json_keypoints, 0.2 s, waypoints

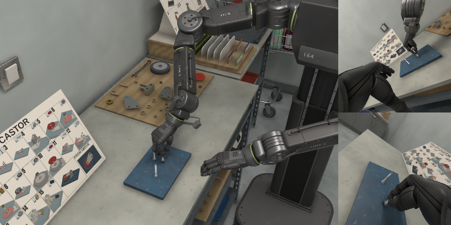R 551 -394 59, 4 0 -100, 91 -40 4, 0, tips 13 32 105, 20 42 106, 5 46 105, -8 34 52, -18 34 47. L 589 -168 119, 12 -27 -96, -41 87 -29, 81, tips 13 10 103, 18 -89 104, 3 -90 105, -11 -90 102, -24 -88 86. Base. Camera 1316 101 938, -68 -41 -61, -52 85 0
{"right": {"points": [545.8, -393.8, 178.6, 541.6, -389.7, 58.3, 559.8, -397.7, 59.0], "thumb": [12.6, 32.0, 104.6], "index": [19.7, 42.1, 105.6], "middle": [4.5, 45.7, 105.4], "ring": [-8.3, 34.3, 51.6], "little": [-17.6, 33.8, 46.8]}, "left": {"points": [574.1, -135.8, 234.2, 568.4, -124.1, 104.7, 609.2, -211.2, 134.1], "thumb": [12.6, 10.4, 103.3], "index": [17.7, -89.1, 104.2], "middle": [3.3, -89.6, 105.2], "ring": [-10.5, -90.1, 102.1], "little": [-23.7, -87.9, 85.7]}, "base": [0.0, 0.0, 0.000]}

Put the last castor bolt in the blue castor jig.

{"right": {"points": [546.2, -394.3, 175.2, 541.6, -389.9, 55.0, 560.6, -398.3, 55.7], "thumb": [13.1, 35.1, 103.8], "index": [19.2, 40.9, 104.5], "middle": [4.5, 43.3, 104.3], "ring": [-8.4, 34.5, 52.1], "little": [-17.3, 33.8, 46.9]}, "left": {"points": [573.7, -136.0, 234.1, 568.0, -124.3, 104.7, 608.8, -211.4, 134.1]}, "base": [0.3, 0.0, 0.000]}
